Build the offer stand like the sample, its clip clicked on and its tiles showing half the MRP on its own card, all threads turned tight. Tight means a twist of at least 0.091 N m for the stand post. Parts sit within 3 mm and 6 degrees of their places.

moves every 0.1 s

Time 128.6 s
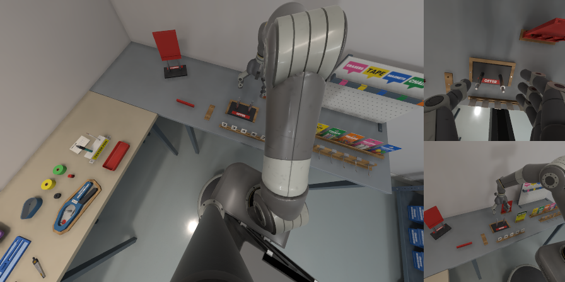C569 R556659388500600500598500482110t500433677i530567679m500567679r470567679e537544302

R526494510500454500500t500478500i500518500m500523499r500518500
R526495510500454501500i500512500r500511500
R526495509500454501500t500493499i500509499r500508499
R526495509500454500500t500495499i500505499
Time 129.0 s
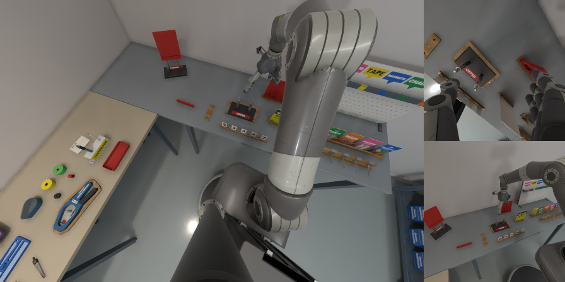C569 R567657392500600500586500551152t500412677i530587679m500589678r470587678e548546305

R526495509500455500500r500503500e520506506
R526495510500455500500
R526494510500454500500
R526495509500454500500
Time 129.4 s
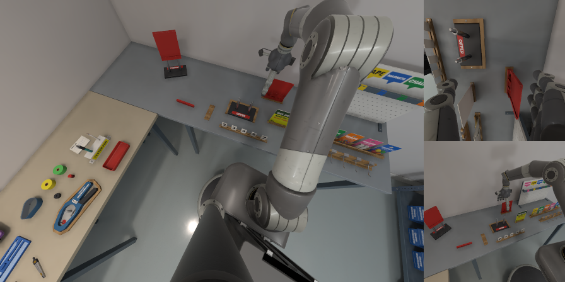C569 R579654397500600500532500595152t500408676i530589678m500590678r470590678e558549308

R526495509500454500500
R526496510500454500500
R526497510500455500500
R526498509500456500500
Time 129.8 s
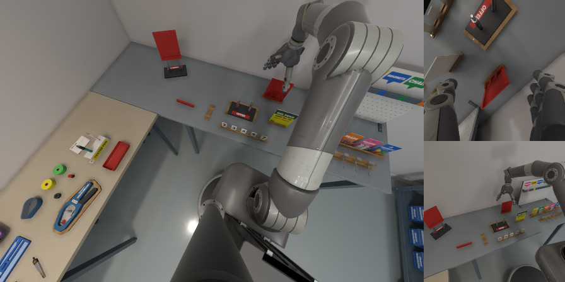C569 R589653401500600499470501595152t500408676i530589678m500590678r470590678e569553310

R525500509500456500500
R525506509500456500500
R524512509500457500500
R518516506500469500500
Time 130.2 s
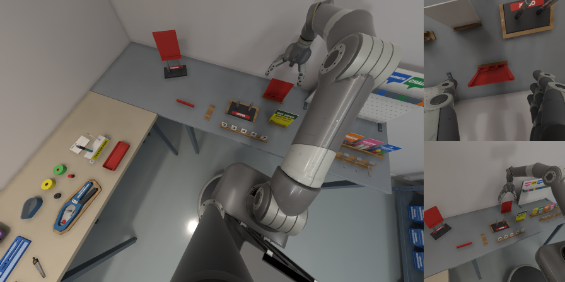C569 R601655405500600499412500548152t500408676i530589678m500590678r470590678e578561313

R509518503501484500500
R502512501501494500500
hold
R500500500
hold
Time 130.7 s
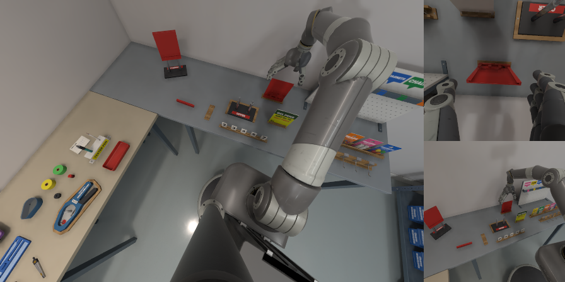C569 R604660406500600500406500534152t500408676i530589678m500590678r470590678e580564314

Ri500501500
Ri500506498r500505498
Ri500514494r500516492
Ri500523488m500501500r500522488
Ri500523487r500523486
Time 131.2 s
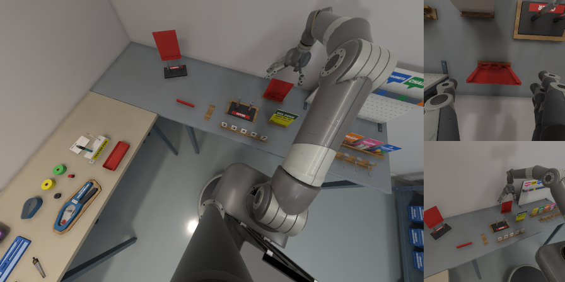C569 R604660406500600500406500534152t500408676i530603672m500590678r470603672e580564314

Rt500499500i500519487r500516489
Ri500513490r500512491
Rr500508494
Rr500506496
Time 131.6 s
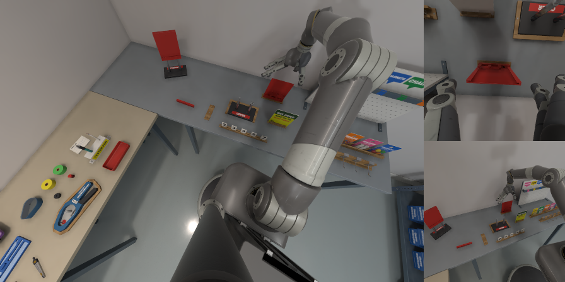C569 R604660406500600500406500534152t500406676i530623658m500591678r470622659e580564314

Rt500504500m500496500
R500505500t500506500m500494500
R500511500m500495500
R500515500t500504499m500495500
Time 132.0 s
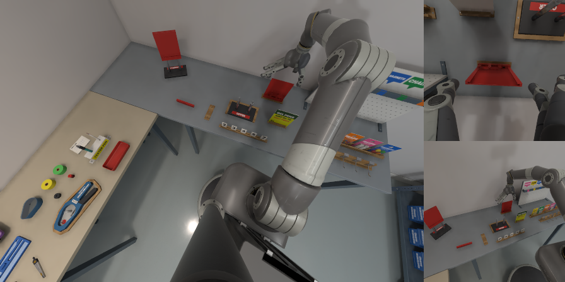C569 R604662406500600500406500534151t500412676i530624657m500585678r470623658e581565315

R500515500500499500500t500504500m500495500
R500511500t500504500m500495500
R500507500t500504500m500495500
Rm500495500
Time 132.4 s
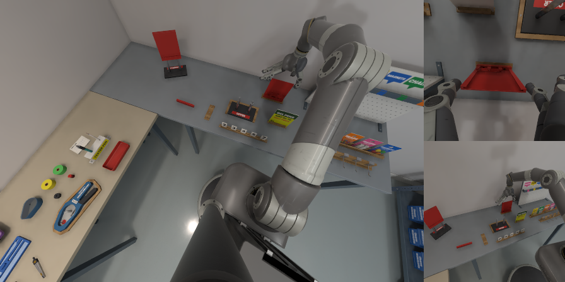C569 R604668406500600500406500534138t500417676i530624657m500578678r470623659e581567316

R500501500t500503500m500495500
Rt500503500m500495500
Rt500503500m500495500
Rt500504500m500499500
Rt500506501i500499501m500490501r500501499
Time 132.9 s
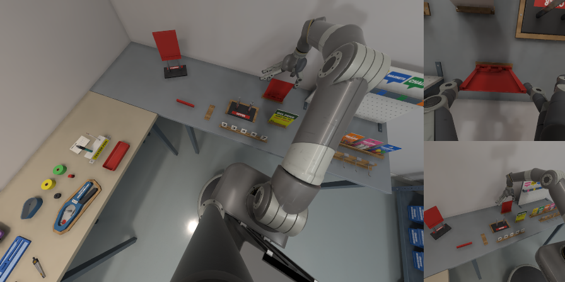C569 R604668406500600500406500534130t500420676i530624657m500573678r470623659e581567316

Rt500513503i500496504m500477502r500497502
Rt500520503i500492507m500464501r500493505
Rt500521503i500491507m500466501r500492506
Rt500523502i500492506m500465500r500495504
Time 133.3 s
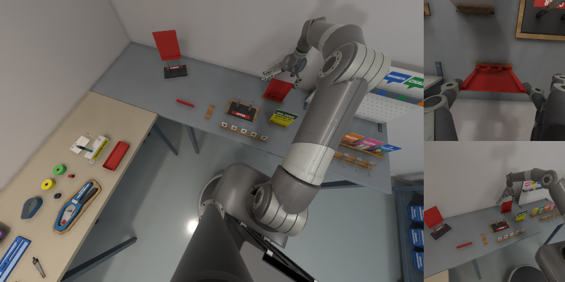C569 R604668406500600500406500534126t500421676i530619662m500571678r470614666e581567316

R501496500i500492506r500498502
R500491500i500492505r500499500
R498483499i500492505
R494477497r500497502
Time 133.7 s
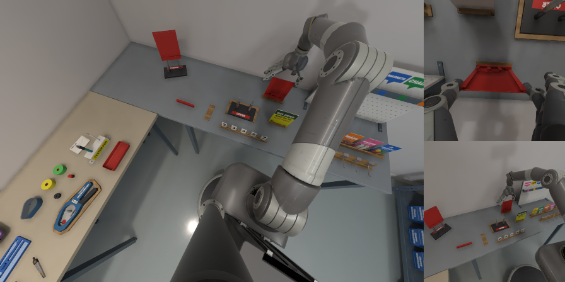C569 R604665406500600500406500534126t500422676i530608670m500571678r470608670e581565315

R487473493i500494503r500493504
R479473489
R470472485i500494503r500497502
R464473483i500494503r500497501
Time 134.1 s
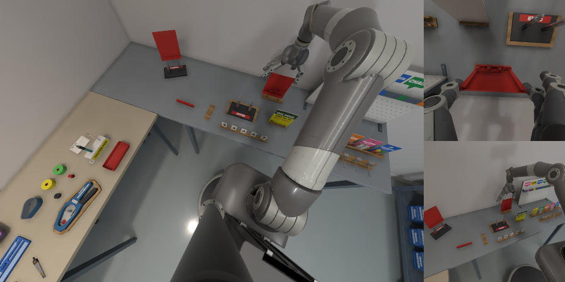C569 R594652402500600500406500534126t500422676i530601674m500571678r470602673e576555309

R460474481
R458474479499501500500
R458474478i500497501r500497501
R457475479r500496502
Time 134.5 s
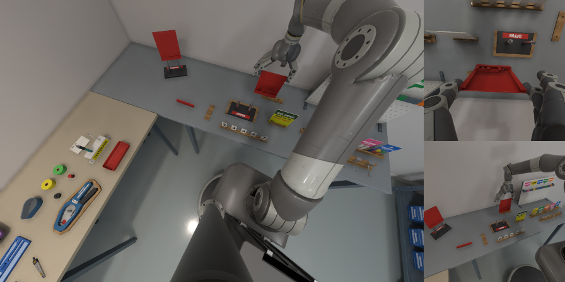C569 R579642394501600500406500534126t500422676i530596676m500571678r470599674e567542298

R457476479
R458477480
R461482481
R464488482
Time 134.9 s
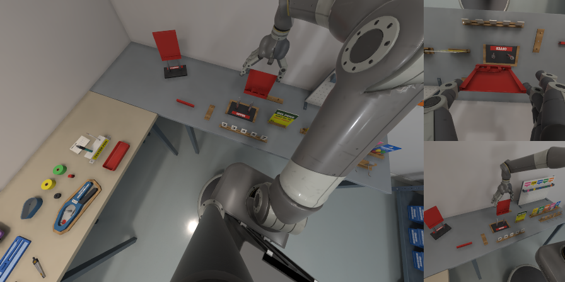C569 R558631383501600500406500535126t500422676i530594676m500571678r470595676e560534288

R472496486
R481503491
R491507496
R498507499
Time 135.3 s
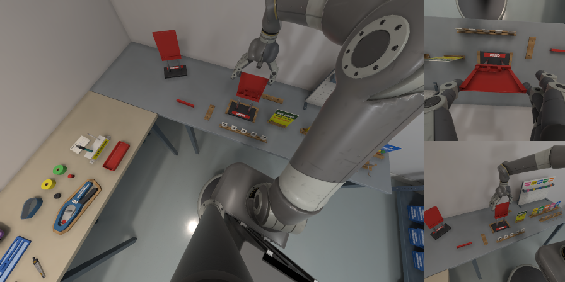C569 R549632379501600500406501535126t500422676i530594676m500571678r470595676e557532285

hold
R501501500
hold
hold
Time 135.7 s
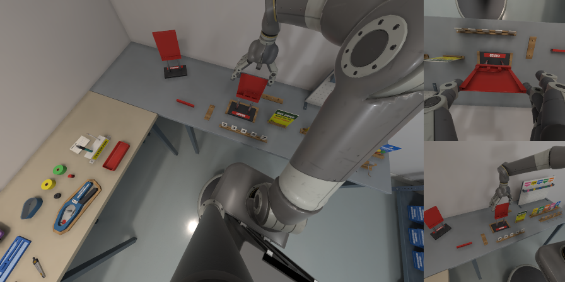C569 R549633379500600500406500535126t500422676i530594676m500571678r470595676e557532286

hold
hold
hold
R499501499
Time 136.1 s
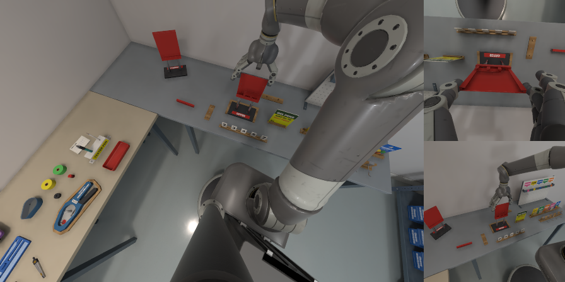C569 R549633379500600500406500535126t500422676i530594676m500571678r470595676e557532286

R499502499500500501500
R499502500
R500503500
R499504500501500500500
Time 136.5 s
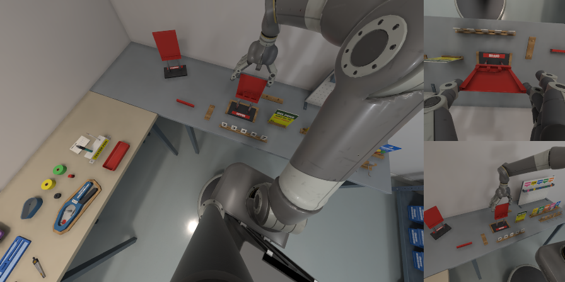C569 R549634379499600500406499535126t500422676i530594676m500571678r470595676e557532286

R499506499
R500509500
R501512500
R501511500
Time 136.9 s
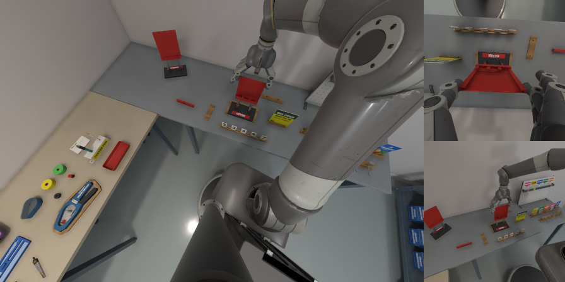C569 R548638379499600501406499535126t500422676i530594676m500571678r470595676e557533287

R500507499
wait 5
R500500500t500512502m500483501
Rt500499500m500500501
Rt500499500m500501500
